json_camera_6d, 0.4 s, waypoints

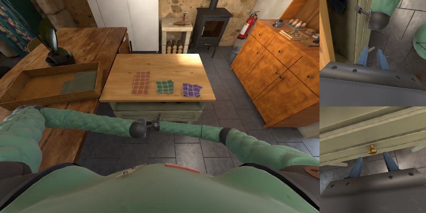R -16 131 1101, 0 -13 99, 100 0 0, 59. L -105 138 759, 4 10 99, 0 99 -10, 26. Base. Head 0 55. Camera 1481, 0 -57 -82
{"right": {"position": [-0.016, 0.131, 1.101], "rotation": [0.000, -0.992, -0.127, 1.000, 0.001, -0.002], "gripper": 0.059}, "left": {"position": [-0.105, 0.138, 0.759], "rotation": [0.999, 0.001, -0.036, -0.004, 0.995, -0.101], "gripper": 0.026}, "base": [0.000, 0.000, 0.000], "head": [0.001, 0.959]}

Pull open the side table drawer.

{"right": {"position": [-0.016, 0.130, 1.112], "rotation": [-0.002, -0.992, -0.127, 1.000, -0.002, -0.001], "gripper": 0.059}, "left": {"position": [-0.107, 0.136, 0.759], "rotation": [0.999, 0.001, -0.033, -0.005, 0.995, -0.100], "gripper": 0.026}, "base": [0.000, 0.000, 0.000], "head": [0.001, 0.959]}
